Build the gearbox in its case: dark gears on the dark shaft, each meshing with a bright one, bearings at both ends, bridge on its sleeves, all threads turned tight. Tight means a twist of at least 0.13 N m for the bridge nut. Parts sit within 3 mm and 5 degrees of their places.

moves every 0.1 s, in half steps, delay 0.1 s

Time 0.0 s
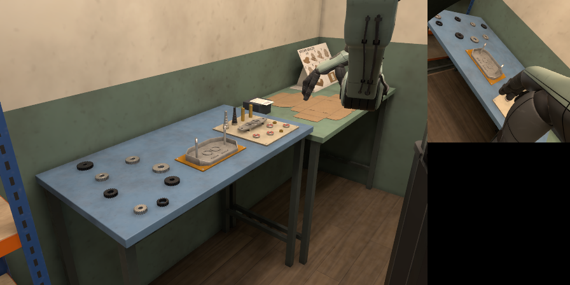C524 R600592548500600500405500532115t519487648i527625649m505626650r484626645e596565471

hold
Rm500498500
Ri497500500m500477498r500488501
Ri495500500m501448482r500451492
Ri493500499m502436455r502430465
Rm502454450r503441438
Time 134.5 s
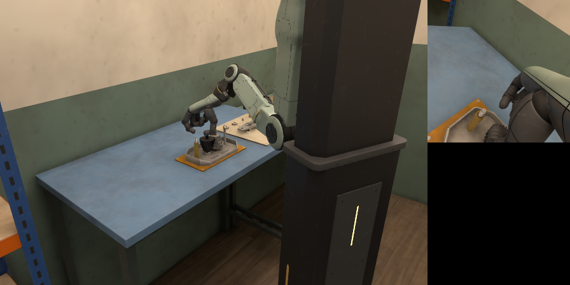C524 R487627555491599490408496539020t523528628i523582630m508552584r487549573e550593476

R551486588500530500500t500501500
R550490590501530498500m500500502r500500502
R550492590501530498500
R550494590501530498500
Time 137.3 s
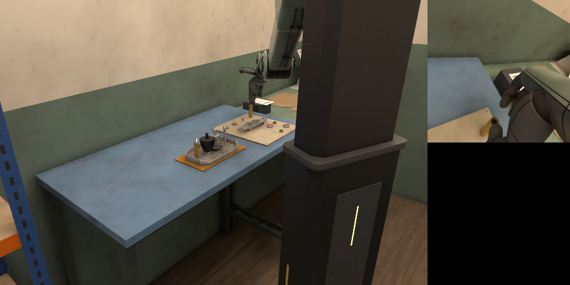C524 R546631661486599500505500600019t522529628i523583630m508552589r487548580e554561545

hold
R499500502
hold
hold
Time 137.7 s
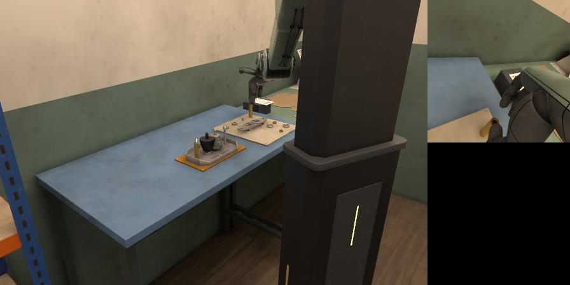C524 R546631661486599501505500600019t522529628i523583630m508552589r487548580e554561546

hold
R499520497
R500540496
R502540497
R503530499
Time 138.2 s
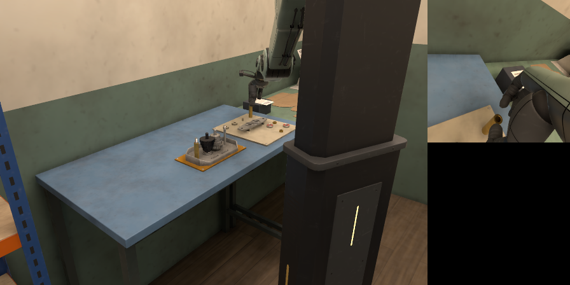C524 R546635661486599500505500600019t522529628i523583630m508552589r487548580e554560546

R500516500
hold
hold
hold
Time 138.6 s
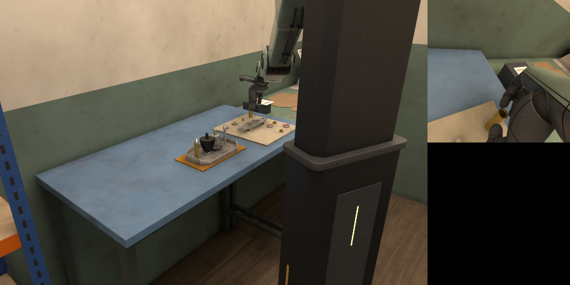C524 R546639661486599500505500600019t522529628i523583630m508552589r487548580e554559548

Rt500501500i500499500
Rt500505500i500496500
hold
Ri501496500
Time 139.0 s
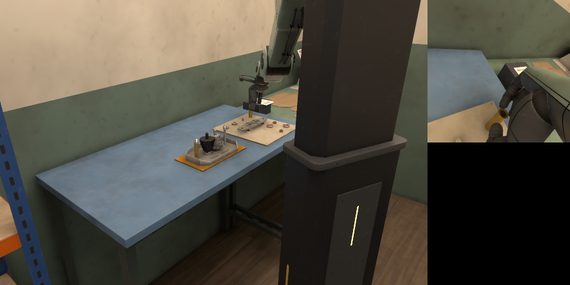C524 R546639661486599500505500600015t522532629i523581630m508552589r487548580e554559547

Rt500502500i501496500
Ri501496500
Rt500502500i500496500
Rt500503500i500496500
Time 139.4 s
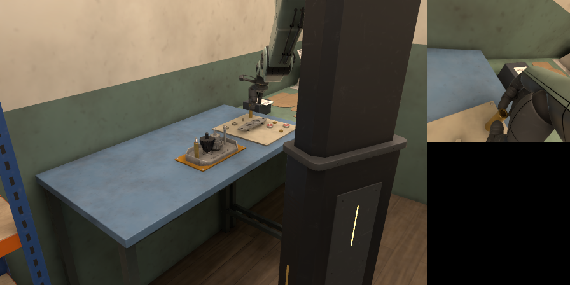C524 R546639661486599500505500600010t522535629i524576630m508552589r487548580e554559547

Rt500503500i500496500
Rt500503500i501496500
Rt500503500i501496500
Rt500500499i500499499
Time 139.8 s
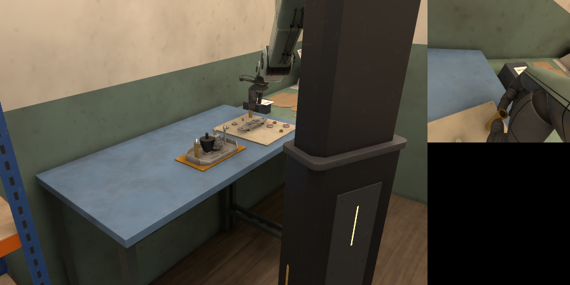C524 R546639661486599500505500600005t522538629i524572630m508552589r487548580e554559547

Rt500504497i500495497m500500497r500500497
Rt501509495i501491495m500500496r500500496
Rt501510495
Rt501511496i502489496m500500496r500500497
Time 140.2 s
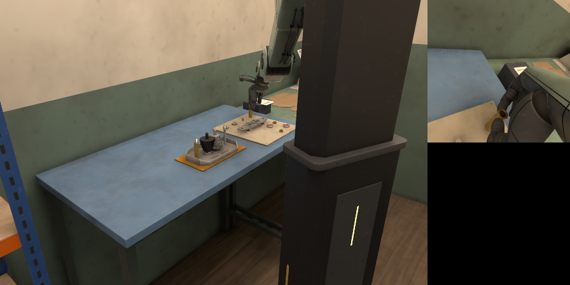C524 R546639661486599501505500600004t523539628i524571630m508552586r487548576e554559547

Ri502489495m500500496r500500497
Rm500500496r500500497
R501498498m500500496r500501497
R501486498m500500496r500501497
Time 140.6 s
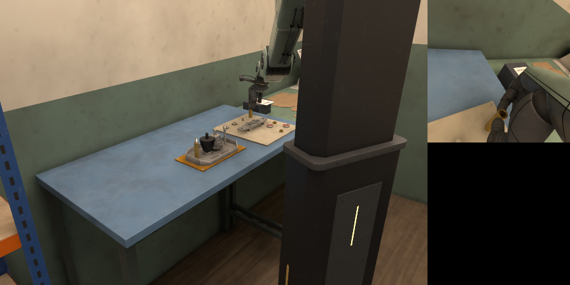C524 R546639661486599501505500600003t523540628i524571630m508552581r487548573e554559547

R499468497
R496448491500496500500m500501497r500501497
R491436480500492500500
R486438465500486500500
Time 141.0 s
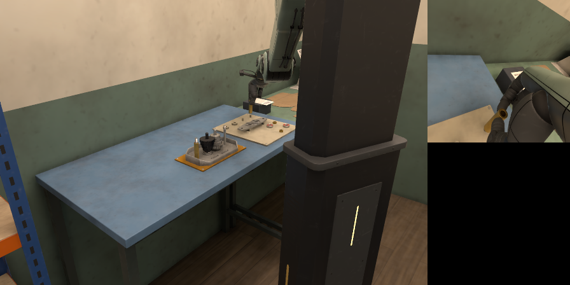C524 R545631659486599501503500600003t522540628i524571631m508553577r487550569e554562544

R480448452500478500500m500501499r500502499
R474456439497474501500
R468458426497472501500
R465462417499468502500
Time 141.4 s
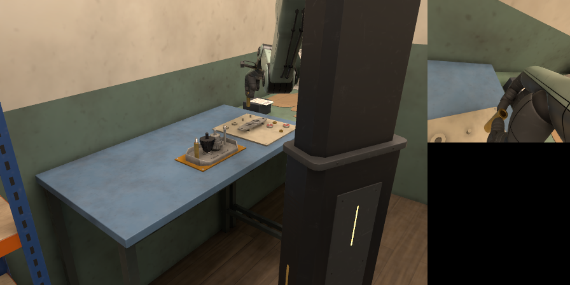C524 R541620648487599499487499599004t522540628i524571631m508554576r487552568e554571535

R464468411497468501500
R463472408497468501500
R460478409497468501500
R460484409497468501500
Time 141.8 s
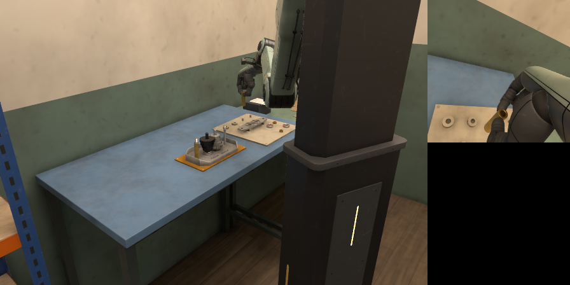C524 R534614630488599497467499594004t522540628i524571631m508554576r487552568e553580522

R461486407497468501500
R459488406496468502500
R459492406496466502500
R461496407497466501500
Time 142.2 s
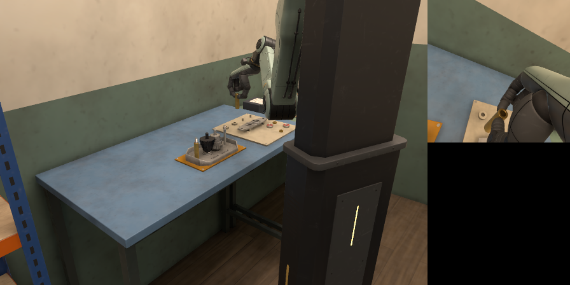C524 R524610607489599493444499583004t522540628i524571631m508554576r487552568e552585511

R461502407497468501500
R462506410497470501500
R465512419497472501500
R472518435497478501500
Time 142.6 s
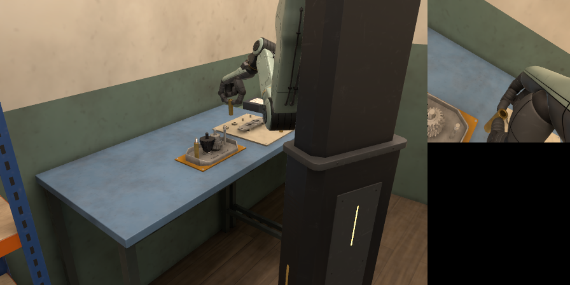C524 R517610590491599491428500569004t522540628i524571631m508554576r487552568e550589499

R480524457497488501500
R489522476499494502500
R496512491
hold
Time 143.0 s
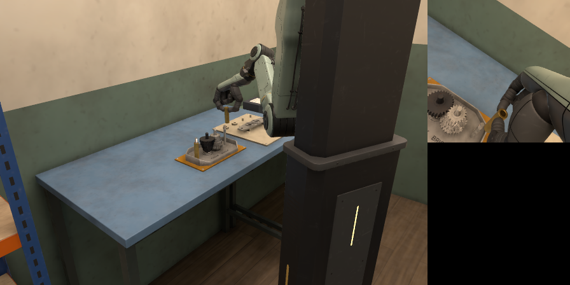C524 R512615579492599490421500561004t522540628i524571631m508554576r487552568e550591491

hold
R495500497
R491500492503500502500
R489500488507500504500
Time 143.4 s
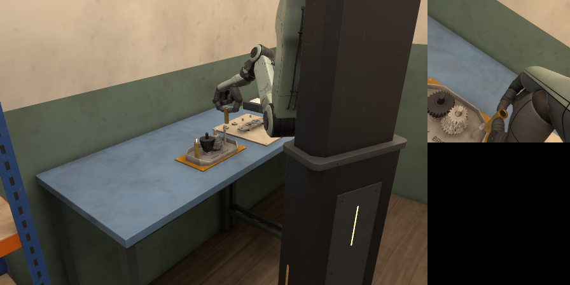C524 R512615579491599489421500561004t522540628i524571631m508554576r487552568e550591491

R490502489505500503500
R494504494503500502500
R498506499
R500508500i502488493
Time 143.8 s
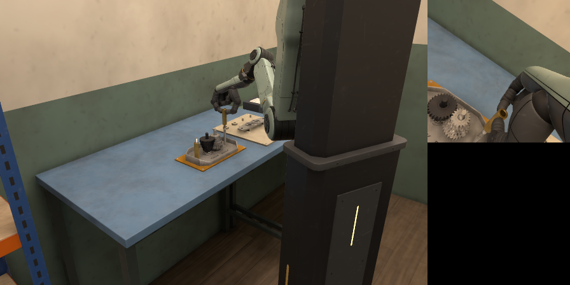C524 R510616577489599493421496561004t522540628i524571631m508554576r487552568e550592487

R500512500
R500520500
R500528500
R500536500
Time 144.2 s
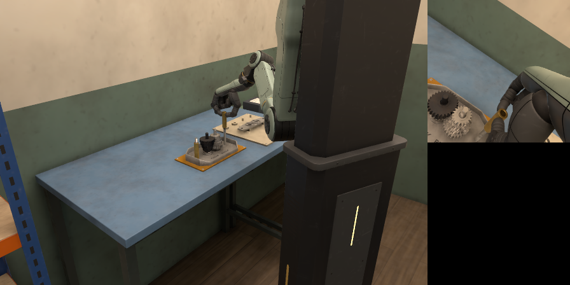C524 R510620577489599493421496561004t522540628i524571630m508554576r487552568e550592486

R500542500
R500548500
R501548498
R501542498
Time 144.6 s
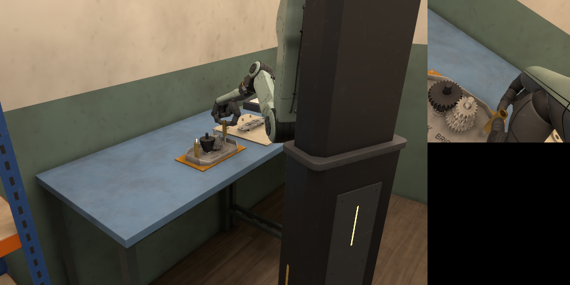C524 R510628577489599493421496561004t522540628i524571630m508554576r487552568e550593483

R500536500
R500528500
R500520500
R500510500
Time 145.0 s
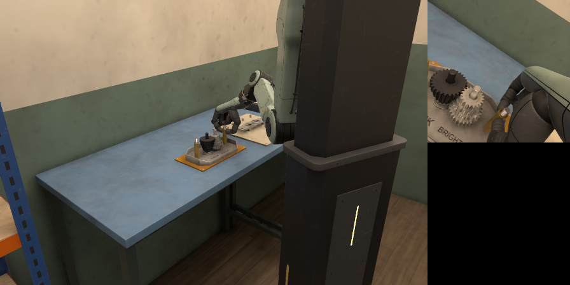C524 R510637577489599493421496561004t522540628i524571630m508554576r487552568e550593482

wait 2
Rt501509497
Rt501507498i502491495
Rt500502499i500497498
R500498500t500500499i500501500
Rt500499500
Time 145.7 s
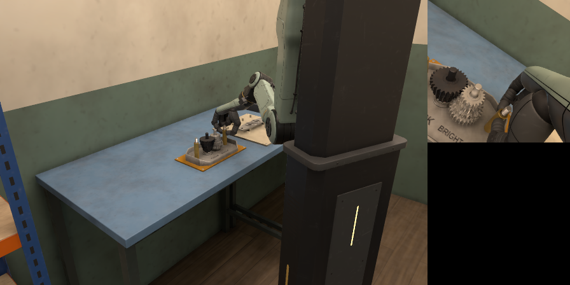C524 R510638577489599493421495561004t522539628i524571630m508554576r487552568e550593481

R500494500t500499500i500501500
R502476504t500499500i500501500
R507458511t500497500i499503499
R520458532501502498500t500493501i499508500m500499504r500498503
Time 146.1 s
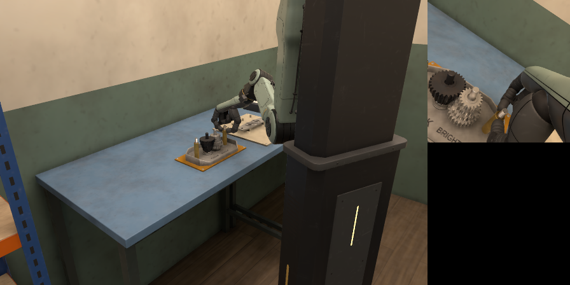C524 R511634578489599493421495561007t522537628i524573631m508554576r487552568e550593482

R535468553502504497500t500491501i499510500m500498508r500497507
R548480570500504496500t500490501i499511500m500498509r500497508
R553486581501504494500t500491502i499509500m500500508r500499507
R554492583503504495500t500496500m500500506r500500505
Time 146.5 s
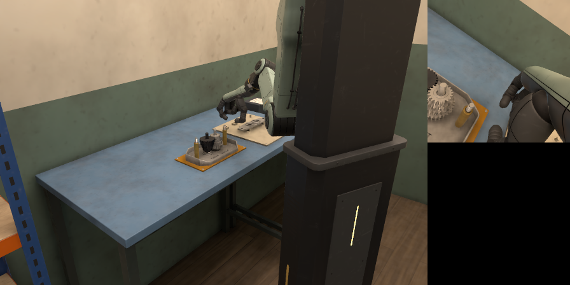C524 R519628590491599495422497563023t522526629i523585630m508552584r487549575e551591492

R555498582503504495500t500499499r500500503
R555504582504504493500
R555510582504506493500
R553518581504506493500r500500501
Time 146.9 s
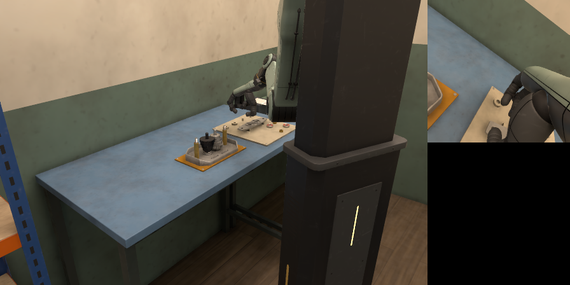C524 R531628609495600497424498565028t522524629i522589630m508552589r487549579e554586508

R553524578504504493500
R546530569504504493500
R538536557505504496500
R523538535504504498500
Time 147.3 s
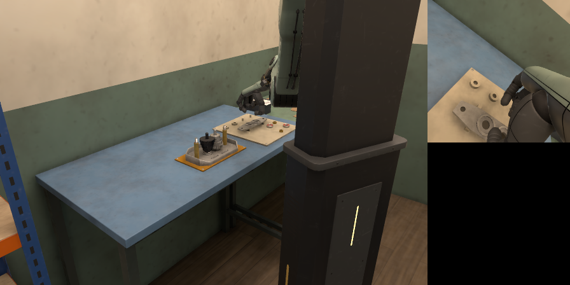C524 R543634625499600498426501567028t522524629i522589630m508552589r487549580e558579523

R513534517
R504520505
R500506500
hold
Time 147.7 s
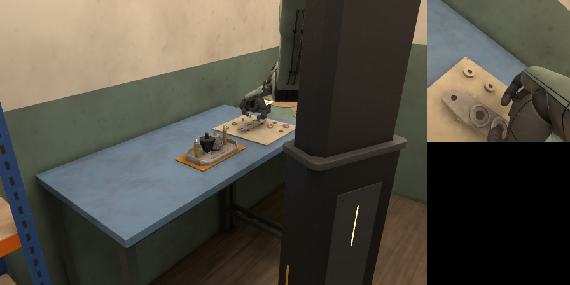C524 R545640629499600499427500568028t522524629i522589630m508552589r487549580e559576527

hold
R500514500t500498501i500501501
R500526500501502498500t498495506i498505506
R498530499t497496506
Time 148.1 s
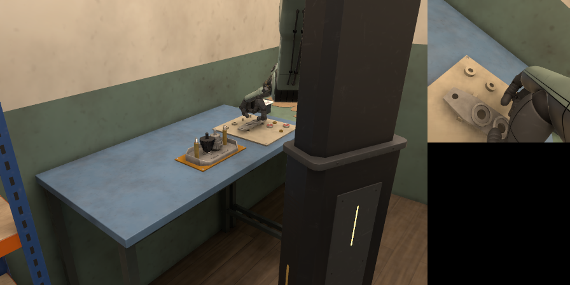C524 R545642629500600499427500568029t522523629i522590631m508552589r487549580e559576527

R499530497500502500500i499503504
R501524498t498499502
R500518500
R500510500t500499500
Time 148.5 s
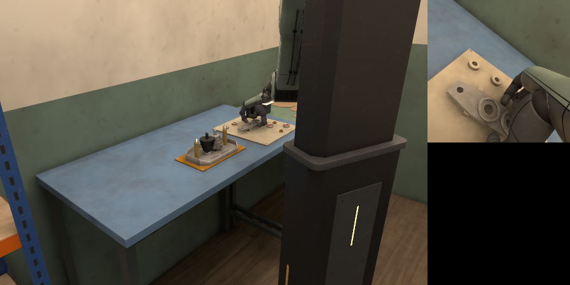C524 R545648628500600499428500569035t519519635i520594637m508552589r487549580e559576527

Rt502500500
hold
Rt501500500
Rt501502497i500498497
Rt502505493i502495493
Rt502508494i502492495
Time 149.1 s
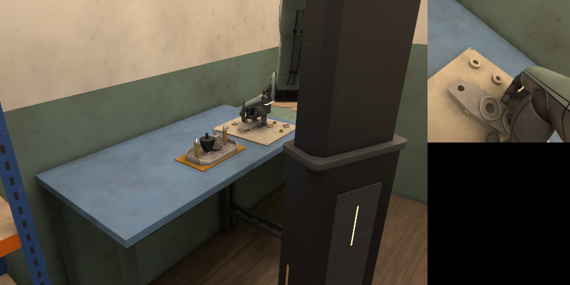C524 R545649628500600500428500569033t521520634i521592635m508552589r487549580e559576527

Rt501510496i501491497
Rt500499502i500499500
Rt500503502i501496499m500500497r500500497
Rt500507500i501493497m500500496r500500496
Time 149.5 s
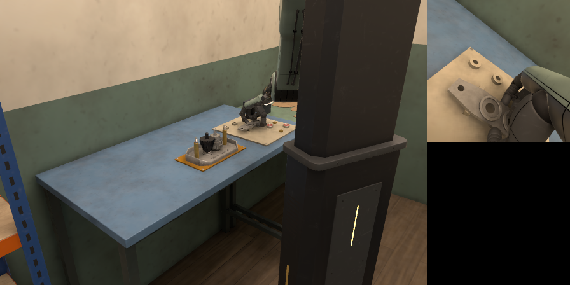C524 R545649628500600500428500569026t522524630i522588631m508552589r487549580e559576527

Rt500509498i501492497
Rt501510495i501490496m500500496r500500497
Rm500500496r500500497
Rm500500496r500500497
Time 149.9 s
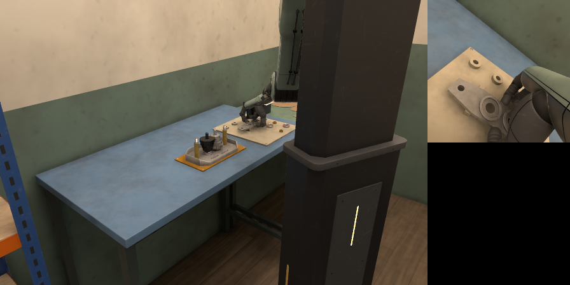C524 R545649628500600500428500569025t522525630i522587630m508552584r487549575e559576527

Rm500500496r500500497
Rm500500496r500501497
hold
R500496500m500501497r500501497
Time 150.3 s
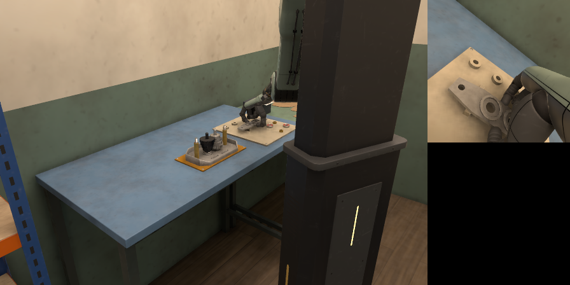C524 R545649628500600500428500569025t522525629i522587630m508552578r487549571e559576527

R500484500
R497468498
R489450488m500501499r500501498
R478440475
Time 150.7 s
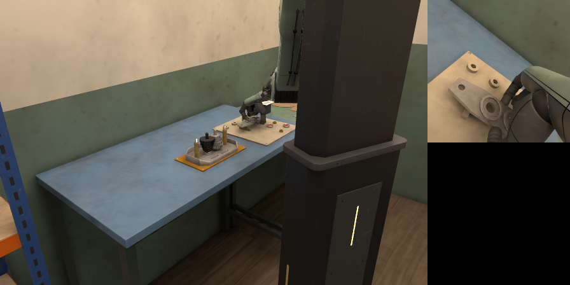C524 R545644628500600500428500569026t522525629i522587630m508553576r487550569e559577526

R462438455
R447442441
R438454433500498500500
R434462428
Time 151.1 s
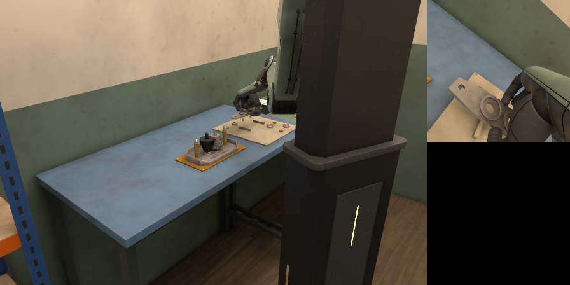C524 R536631618500600501428500569026t522525629i522587630m508554575r487551567e555583516

R433470425
R432476424
R432482424497498501500
R431484422
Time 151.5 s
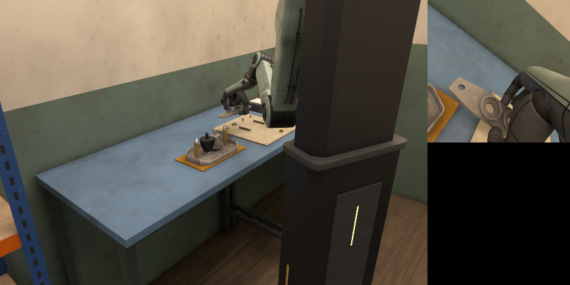C524 R521624601501600501428500569026t522525629i522587630m508554575r487551567e550588502

R431488422
R431492422
R430496423499498502500
R432502424
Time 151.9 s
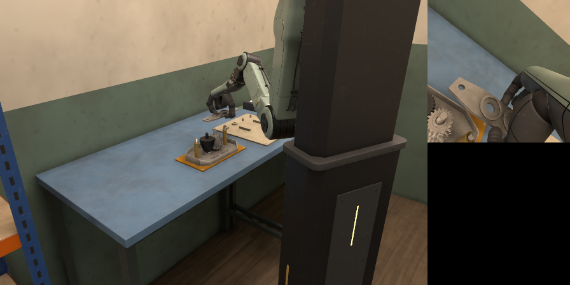C524 R508622586501600501427500569026t522525629i522587630m508554575r487551567e548592489

R439508431
R447514441499498502500
R461522457
R476524474
